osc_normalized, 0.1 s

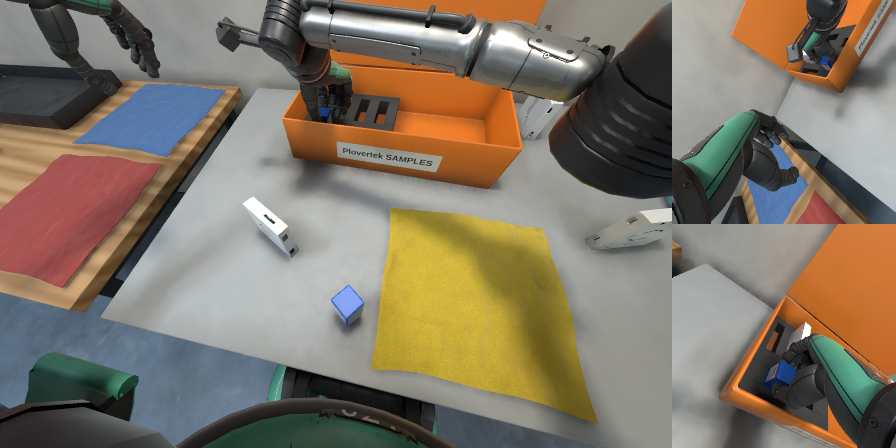R 603 148 73, 3 2 -100, 99 -10 3, 25, tips 15 28 124, 21 68 125, 4 69 124, -12 64 122, -28 66 109. L 471 390 209, 10 23 -97, -91 42 0, 45, tips 14 -16 124, 21 -77 125, 4 -77 125, -12 -77 122, -28 -79 109. Base. Head 12 44. Camera 190 17 359, 49 15 -86, 20 -98 -6

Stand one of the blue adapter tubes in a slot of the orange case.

[0.000, 0.000, -0.007, 0.000, 0.000, 0.000, 0.79, 0.000, 0.000, 0.000, 0.000, 0.000, 0.000, 0.000, 0.000, 0.000, 0.000, 0.000, 0.000, 0.000, 0.000, 0.000, 0.000, 0.000, 0.000, 0.000, 0.000, 0.000, 0.05, 0.000, 0.000, 0.000, 0.000, 0.000, 0.000, 0.000, 0.000, 0.000, 0.000, 0.000, 0.000, 0.000, 0.000, 0.000, 0.000, 0.000, 0.000, 0.000, 0.000]
